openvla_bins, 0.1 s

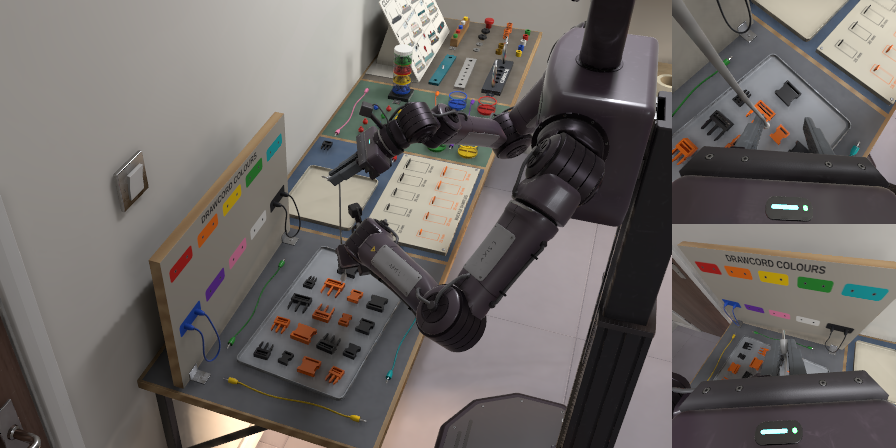R 0 -100 1646, -79 50 36, -3 -62 78, 10. L 45 91 1787, -14 29 95, 97 -16 20, 56. Base. Camera 1276, 0 -78 -63

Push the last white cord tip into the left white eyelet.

126 132 122 128 127 127 0 128 128 128 128 128 128 131 128 128 128
